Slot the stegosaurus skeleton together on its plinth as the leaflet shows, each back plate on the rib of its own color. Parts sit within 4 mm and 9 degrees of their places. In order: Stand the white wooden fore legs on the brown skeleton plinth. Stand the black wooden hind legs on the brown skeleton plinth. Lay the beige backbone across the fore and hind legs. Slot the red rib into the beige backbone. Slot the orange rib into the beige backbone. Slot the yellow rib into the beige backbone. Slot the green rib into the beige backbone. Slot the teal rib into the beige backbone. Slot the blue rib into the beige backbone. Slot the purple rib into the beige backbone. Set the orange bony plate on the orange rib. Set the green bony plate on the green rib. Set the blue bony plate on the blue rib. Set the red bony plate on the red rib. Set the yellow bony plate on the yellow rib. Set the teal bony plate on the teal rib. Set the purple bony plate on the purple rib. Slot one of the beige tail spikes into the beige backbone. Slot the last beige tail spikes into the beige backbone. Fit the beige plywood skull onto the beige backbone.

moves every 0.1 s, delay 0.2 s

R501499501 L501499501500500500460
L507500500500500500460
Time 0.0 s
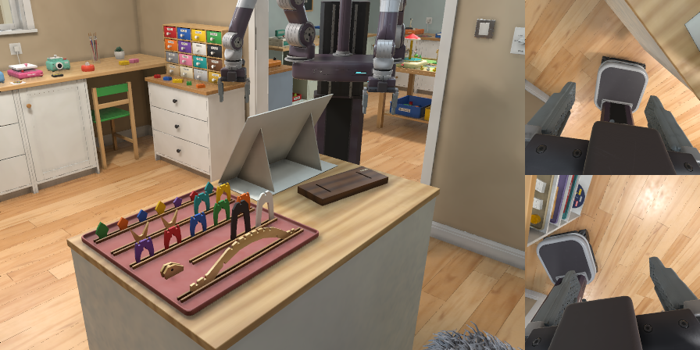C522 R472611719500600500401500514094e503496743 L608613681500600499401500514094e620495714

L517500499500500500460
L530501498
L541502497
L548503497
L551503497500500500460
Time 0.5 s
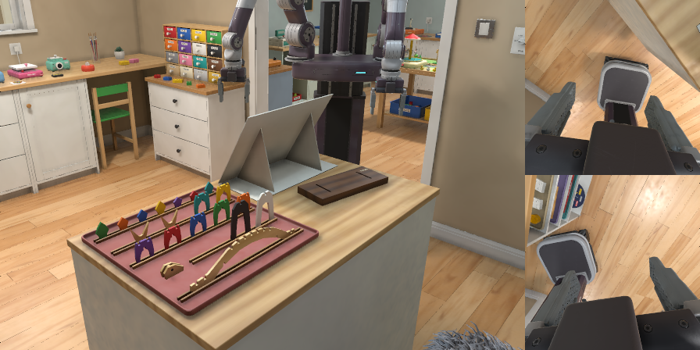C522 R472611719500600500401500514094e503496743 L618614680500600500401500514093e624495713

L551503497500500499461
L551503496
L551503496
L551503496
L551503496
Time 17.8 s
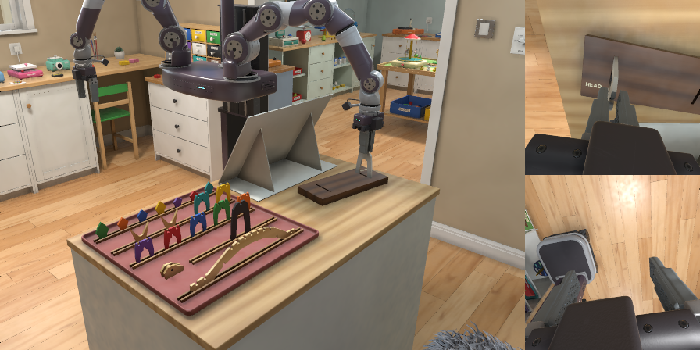C522 R323611729500600500427500568094e362496732 L586629622501600500418500443014e546520642

L473489478500514501500
L471494476500517501500
L473497477500517500500
L473497477500518500500
L473498477500518501500
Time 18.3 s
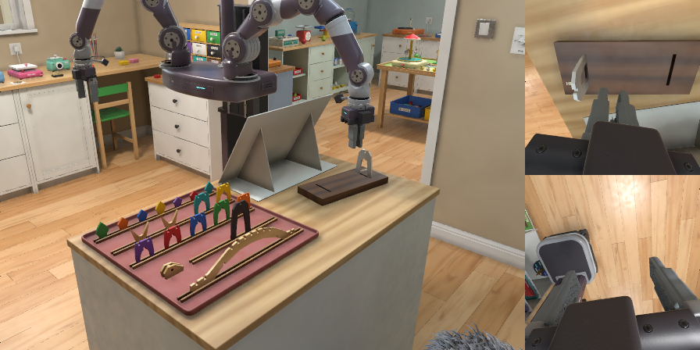C522 R323611729500600500427500568094e362496732 L574622612501600500407501463014e538512637

L473498477500518501500
L473498478500518501500
L473497478499517500500
L473498478499517500500
L473498477500518501500
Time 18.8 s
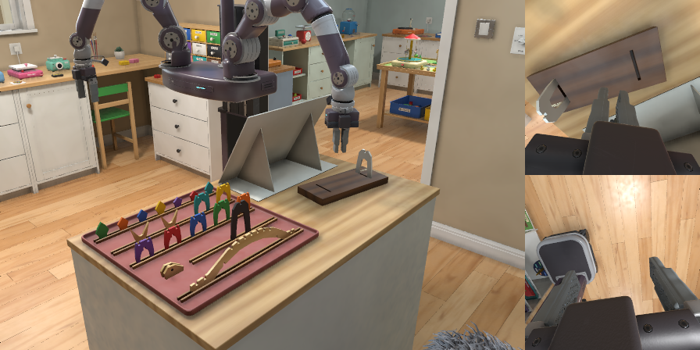C522 R323611729500600500427500568094e362496732 L558621599500600500400500497014e529509629

L473498477500518501500
L473498478500517501500
L474498478500517501500
L474498478499518500500
L473498478499517500500
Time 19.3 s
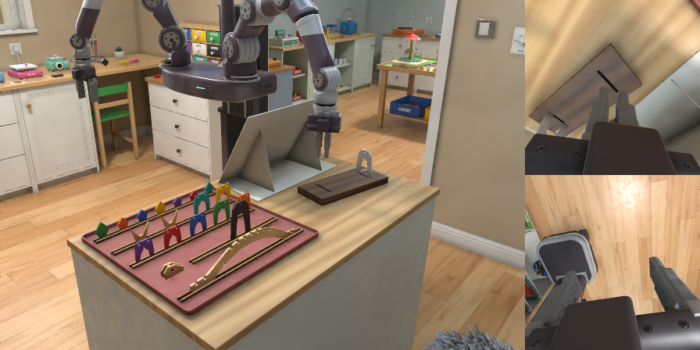C522 R323611729500600500427500568094e362496732 L543621586500600501405500530014e520508621

L473498478500517501500
L474498478500517501500
L474498477499515500500
L474498478499513500500
L479498483500508501500
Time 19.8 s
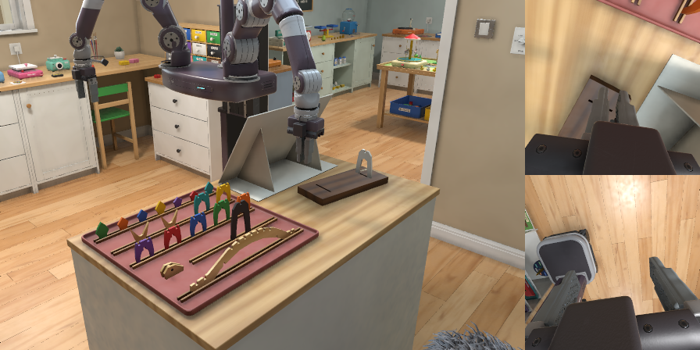C522 R323611729500600500427500568094e362496732 L528620573500600501420500560014e511509614

L486498488500503501500
L494498494
L498499500
hold
hold
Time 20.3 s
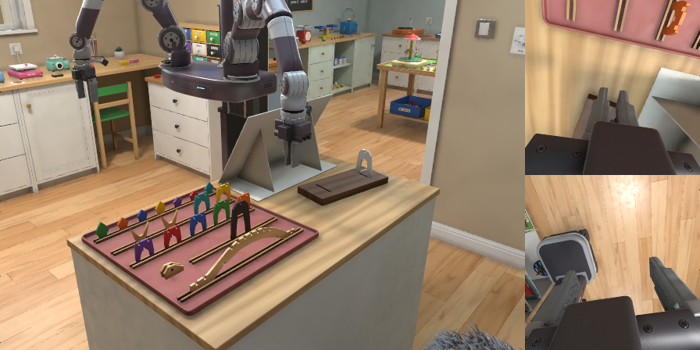C522 R323611729500600500427500568094e362496732 L519619566500600501426500568014e504511610

hold
hold
L501499501
hold
L501499501
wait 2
B501500500
B507500500
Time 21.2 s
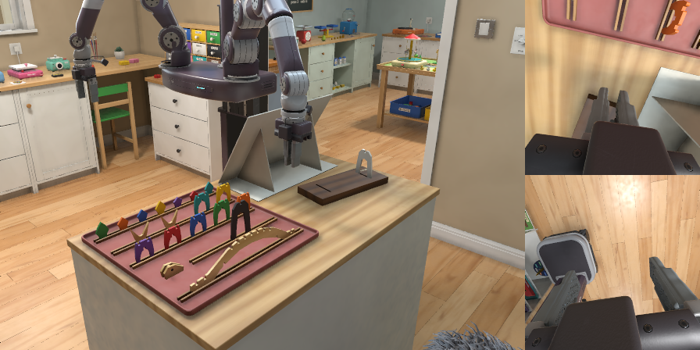C522 R323611729500600500427500568094e362496732 L519619566500600500426500568014e505511610

B520501499
B533501498
B544501498
B552501498
B557502498
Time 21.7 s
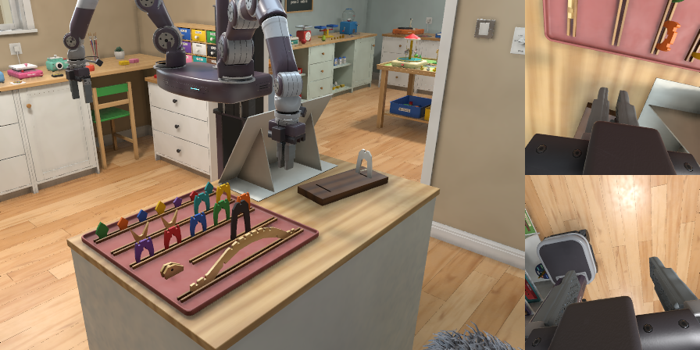C522 R317611723500600500427500568094e357496726 L512619559499600500427500568014e499511604

B557502498
B554502498
B547501498
B538501498
B526501499
